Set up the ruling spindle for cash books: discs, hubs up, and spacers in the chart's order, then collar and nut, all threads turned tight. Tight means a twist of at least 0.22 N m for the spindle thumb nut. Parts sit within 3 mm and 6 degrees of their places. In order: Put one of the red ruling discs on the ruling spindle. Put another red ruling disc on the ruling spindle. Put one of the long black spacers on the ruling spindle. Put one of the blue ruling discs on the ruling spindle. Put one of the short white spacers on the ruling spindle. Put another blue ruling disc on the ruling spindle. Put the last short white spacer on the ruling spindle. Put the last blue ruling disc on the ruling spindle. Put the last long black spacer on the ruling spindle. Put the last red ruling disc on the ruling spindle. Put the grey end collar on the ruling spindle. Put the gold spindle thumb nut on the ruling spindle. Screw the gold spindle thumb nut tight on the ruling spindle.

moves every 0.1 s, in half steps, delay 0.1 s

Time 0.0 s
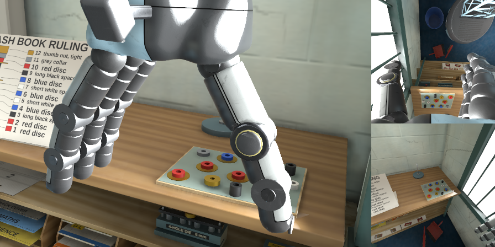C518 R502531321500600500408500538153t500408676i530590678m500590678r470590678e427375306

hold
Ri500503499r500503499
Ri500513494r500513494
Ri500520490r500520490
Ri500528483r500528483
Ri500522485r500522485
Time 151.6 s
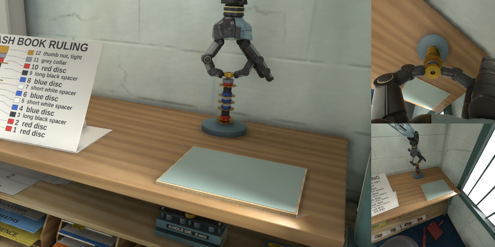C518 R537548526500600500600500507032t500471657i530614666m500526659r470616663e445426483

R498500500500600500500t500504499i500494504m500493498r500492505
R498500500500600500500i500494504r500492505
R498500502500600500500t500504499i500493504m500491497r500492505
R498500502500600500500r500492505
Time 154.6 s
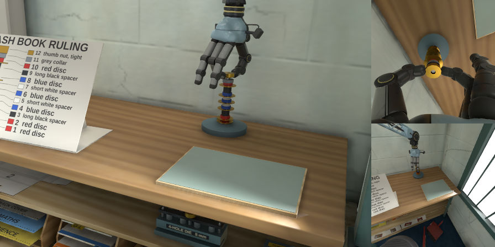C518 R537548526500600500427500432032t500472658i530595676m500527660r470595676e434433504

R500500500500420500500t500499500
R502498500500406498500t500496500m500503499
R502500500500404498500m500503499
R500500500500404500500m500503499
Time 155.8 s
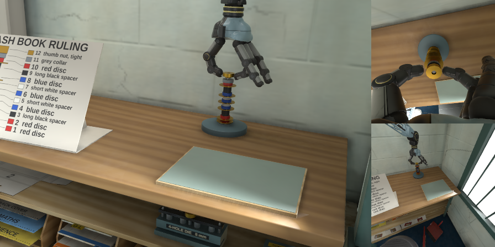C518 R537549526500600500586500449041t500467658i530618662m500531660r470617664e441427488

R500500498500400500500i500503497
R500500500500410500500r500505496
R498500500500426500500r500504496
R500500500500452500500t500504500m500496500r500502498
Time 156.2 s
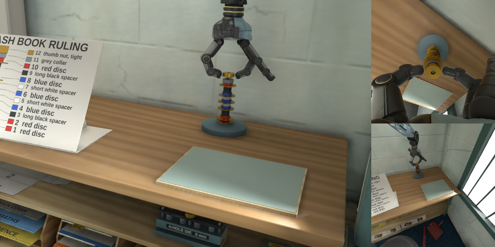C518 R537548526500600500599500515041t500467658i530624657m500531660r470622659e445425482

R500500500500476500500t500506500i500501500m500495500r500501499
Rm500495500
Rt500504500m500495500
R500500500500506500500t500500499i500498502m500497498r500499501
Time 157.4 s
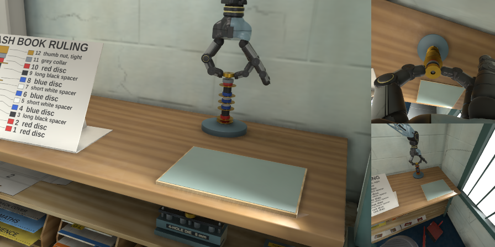C518 R537549526500600500596500472031t500472657i530611668m500526660r470611668e443426486

R498500502500600500500i500493504r500492505
R498498502500598500500r500492505
R498498502500596500500
R498500502500596500500i500497501m500490496
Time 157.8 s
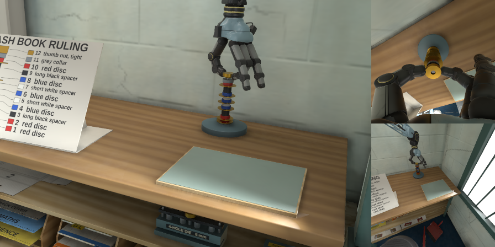C518 R537549526500600500555500417031t500472657i530602673m500526660r470601674e440428492

R498500502500596500500
R498500502500596500500i500497501
R497500503500594500500i500496502r500500499
R497498503500594500500
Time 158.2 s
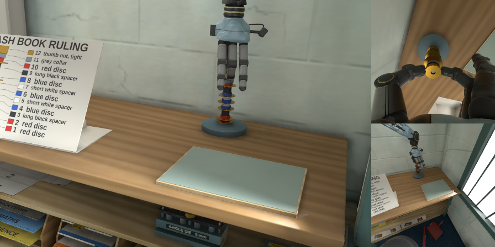C518 R537549526500600500491500400031t500472657i530598675m500526660r470598675e437430498

R497498503500594500500i500497501r500499500
R497500503500588500500r500497501
R497498503500556500500
R497498503500524500500
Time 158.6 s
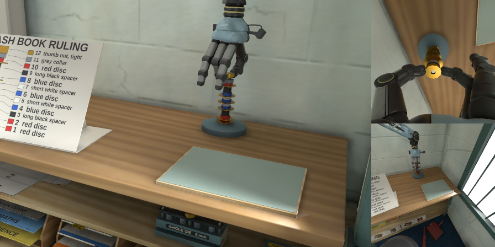C518 R537549526500600500428500431030t500472658i530594676m500526660r470596676e434434503

hold
hold
R500500500500500500500
hold
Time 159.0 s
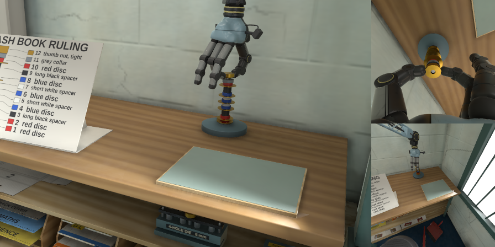C518 R537549526500600500424500435030t500472658i530594676m500526660r470595676e434434504

hold
hold
hold
R500500500500500500500
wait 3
R500498502500498500500t500503499m500494498
R497498503500494498500t500501500m500498500
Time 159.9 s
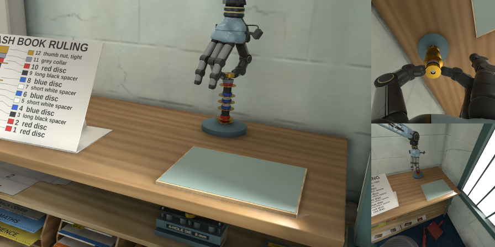C518 R537549526499600500424500435030t500472657i530594676m500526660r470595676e434434503

R497498503500484498500t500499500m500501500
R497500503500472500500
R500500502500446500500t500499499
R500500500500420500500t500499500m500501500
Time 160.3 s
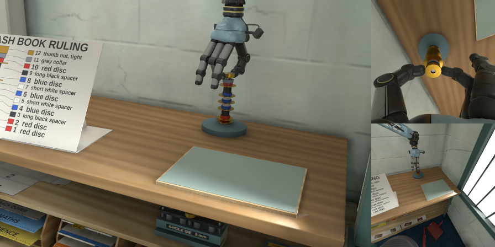C518 R537549526500600500434500425034t500471658i530594676m500527660r470595676e434433502

R500498500500406498500t500496500m500503500
R500500498500404500500m500503499
R500500500500404500500m500503499
R502498498500404500500m500501500
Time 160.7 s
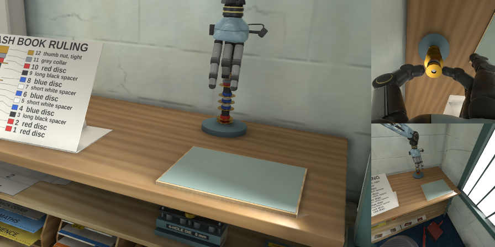C518 R537549526500600500485500401039t500468658i530594676m500530660r470595676e436430498

R500498500500404500500i500514493r500513493
R500500498500404500500i500520489r500517491
R500500500500404500500i500520488r500517490
R500500498500402500500i500516489r500515490
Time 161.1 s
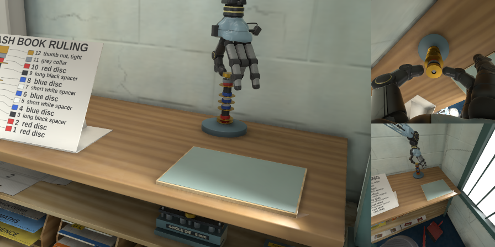C518 R537549526500600500550500414041t500467658i530606671m500531660r470605671e440428492

R498500500500400500500i500511491r500513490
R500500500500400500500i500507494r500510492
R500498500500400500500i500504496r500506495
R500498500500400500500
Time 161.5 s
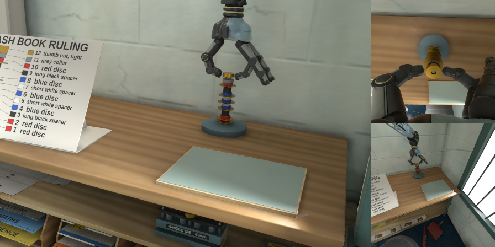C518 R537549526500600500597500475041t500467658i530622659m500531660r470622659e443426485

R500500498500410500500
R498500500500428500500t500501500i500501499
R500500500500456500500t500504500m500496500
R500500500500480500500t500505500m500495500
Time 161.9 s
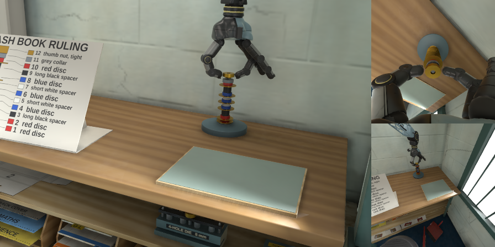C518 R537549526500600500596500529041t500467658i530624657m500531660r470624657e446425481

Rt500505500m500495500
Rm500495500
R500500500500504500500t500499500i500499501m500498499r500499501
R500500500500508500500t500501499i500496503m500495497r500494505
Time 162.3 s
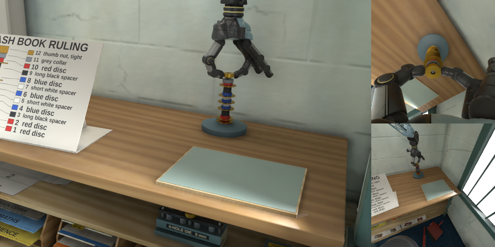C518 R537549526500600500593500537033t500471658i530624657m500527661r470624657e446425480

R500500500500526500500t500504498i500493506m500492496r500493506
R498500500502552500500i500492506r500492506
R498500500502576500500t500505498i500492506m500491497r500492506
R498500500500592500500i500492506r500492506
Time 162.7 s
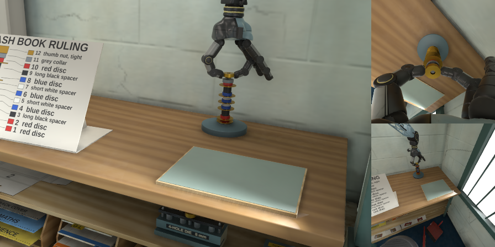C518 R537549526500600500599500513032t500471657i530617662m500526660r470616663e445426483

R498500502500598500500i500492505r500492505
R498498502500600500500i500492505r500492505
R498498500500600500500i500492505r500492505
R498500502500600500500i500493504r500492505
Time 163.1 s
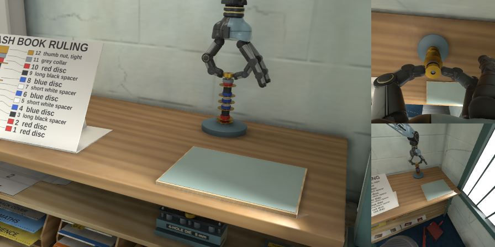C518 R537549526500600500589500455031t500472657i530609668m500526660r470608669e442426487

R498500502500600500500i500493504r500492505
R498498502500600500500i500493504r500494503
R498500502500600500500
R498500502500598500500i500494503
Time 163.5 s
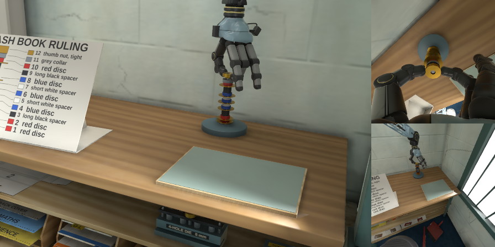C518 R537549526500600500538500408031t500472657i530600673m500526660r470599675e439429494

R497500503500596500500r500497501
R497500503500594500500
R497498503500594500500
R497500503500596500500
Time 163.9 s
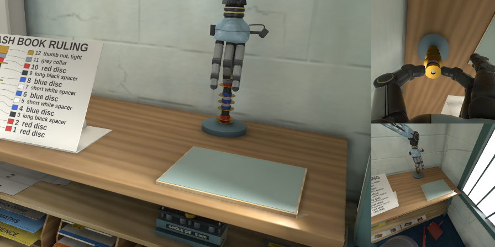C518 R537549526500600500471500404031t500472657i530595676m500526660r470595676e436431499

R497500503500582500500
R497498503500550498500
hold
R499498504500504500500
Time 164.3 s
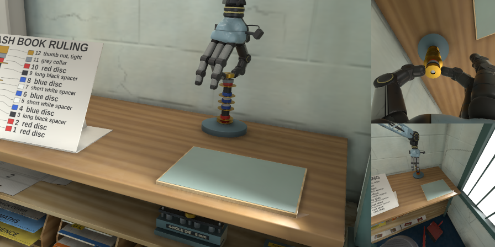C518 R537549526500600500425500434031t500471657i530595676m500526660r470595676e434433503

hold
hold
R500500500500500500500
hold
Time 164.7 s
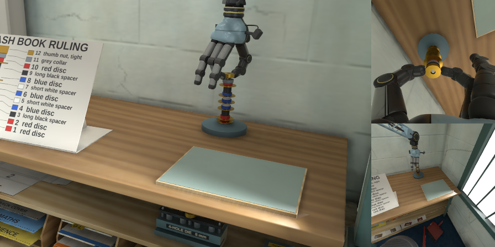C518 R537549526500600500424500435031t500471657i530595676m500526660r470595676e434434503

hold
hold
R500500500
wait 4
R499500504500498500500t500503499m500495498
R499498506500494500500t500501500m500499500
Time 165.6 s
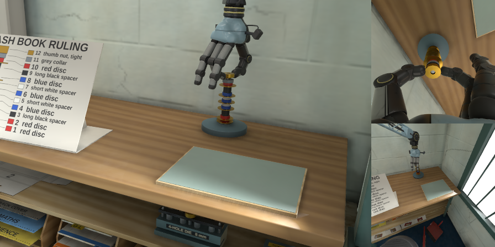C518 R537549526500600500424500435031t500471657i530595676m500526660r470595676e434434503

R497498505500484498500t500499500m500501500
R497500503500472498500
R498500502500446500500t500498500
R500500500498420500500t500498500m500500499
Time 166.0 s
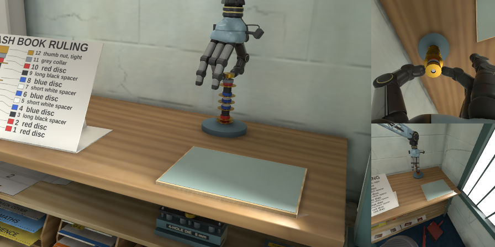C518 R537549526500600500434500425034t500471657i530595676m500528660r470595676e434433503

R502498498500406500500t500496500m500503500
R500498498500404500500t500497500
R500500498500404500500m500503500
R500500500500404500500i500507497m500501500r500507497
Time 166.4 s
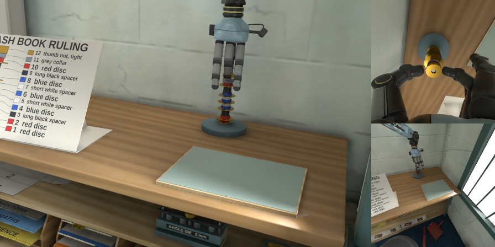C518 R537549526500600500493500400040t500468657i530595676m500530660r470595676e436430498

R500500500500404500500i500516492r500517491
R500498500500406500500i500517491r500517490
R500500500500404500500t500500501i500516490r500516489
R500500500500402500500i500514490r500515489
